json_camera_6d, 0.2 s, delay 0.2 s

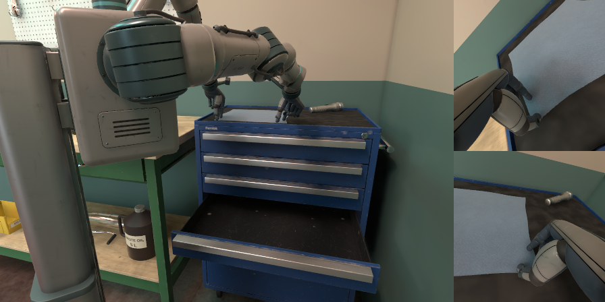R 219 -130 1064, -31 78 54, 68 -22 70, 14, tips 16 24 122, 15 71 123, 6 36 87, -9 31 78, -19 32 70. L -33 -151 1143, 1 96 28, -31 27 -91, 14, tips 15 -24 122, 15 -70 123, 6 -36 87, -9 -31 78, -19 -32 70. Camera 606, -2 -95 -30
{"right": {"position": [0.219, -0.130, 1.064], "rotation": [-0.665, -0.583, 0.466, 0.681, -0.219, 0.698], "gripper": 0.014, "thumb": [0.016, 0.024, 0.122], "index": [0.015, 0.071, 0.123], "middle": [0.006, 0.036, 0.087], "ring": [-0.009, 0.031, 0.078], "little": [-0.019, 0.032, 0.070]}, "left": {"position": [-0.033, -0.151, 1.143], "rotation": [0.952, 0.077, -0.297, -0.307, 0.270, -0.913], "gripper": 0.014, "thumb": [0.015, -0.024, 0.122], "index": [0.015, -0.070, 0.123], "middle": [0.006, -0.036, 0.087], "ring": [-0.009, -0.031, 0.078], "little": [-0.019, -0.032, 0.070]}}

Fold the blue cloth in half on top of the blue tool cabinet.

{"right": {"position": [0.219, -0.124, 1.067], "rotation": [-0.666, -0.581, 0.467, 0.680, -0.217, 0.700], "gripper": 0.015, "thumb": [0.014, 0.024, 0.122], "index": [0.015, 0.071, 0.123], "middle": [0.006, 0.036, 0.087], "ring": [-0.009, 0.031, 0.078], "little": [-0.018, 0.032, 0.070]}, "left": {"position": [-0.032, -0.145, 1.146], "rotation": [0.952, 0.078, -0.297, -0.307, 0.268, -0.913], "gripper": 0.014, "thumb": [0.015, -0.024, 0.122], "index": [0.015, -0.071, 0.123], "middle": [0.006, -0.036, 0.087], "ring": [-0.009, -0.031, 0.078], "little": [-0.018, -0.032, 0.071]}}
